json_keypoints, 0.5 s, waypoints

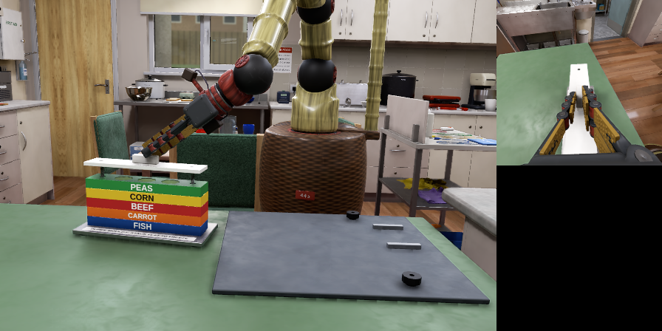R 675 -292 194, 5 -80 -60, -100 -5 -1, 13. Base. Camera 1574 144 363, -95 -23 -20, -24 97 3
{"arm": {"points": [669.6, -196.3, 266.4, 692.0, -291.0, 194.3, 658.9, -292.8, 194.0]}, "base": [0.0, 0.0, 0.000]}

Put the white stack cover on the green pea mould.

{"arm": {"points": [669.5, -194.9, 240.7, 685.4, -290.2, 168.9, 665.3, -291.3, 168.7]}, "base": [0.0, 0.1, 0.000]}
